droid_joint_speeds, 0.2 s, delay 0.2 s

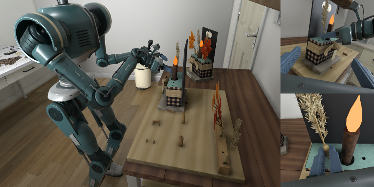R joints 38 -1 -68 97 -24 -82 -125, 509 93 169, 91 10 -40, 17 -98 13, 10. L joints -18 19 23 112 110 -68 101, 387 243 164, 58 -82 1, -82 -58 -1, 110. Torso joints 450. Base. Camera 594 -761 545, -27 82 -50, 96 27 -7

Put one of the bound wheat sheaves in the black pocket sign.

[0.02, -0.01, -0.01, 0.05, -0.04, -0.05, -0.01, 0.77, -0.01, 0.00, 0.01, 0.02, 0.00, 0.00, 0.00, 0.00, 0.000, 0.000, 0.000, 0.00]
